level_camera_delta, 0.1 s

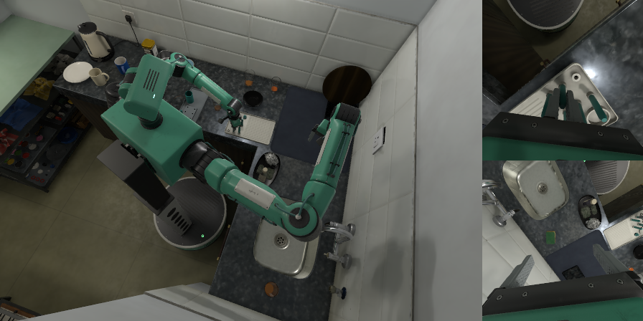R 364 860 470, 0 100 0, -79 0 62, 110. L 4 1321 848, 1 100 0, -41 0 91, 12. Base. Camera 2223, 3 91 42, 100 -4 0

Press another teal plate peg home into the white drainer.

R501501501500500500500 L499517500500500500488 B500500500
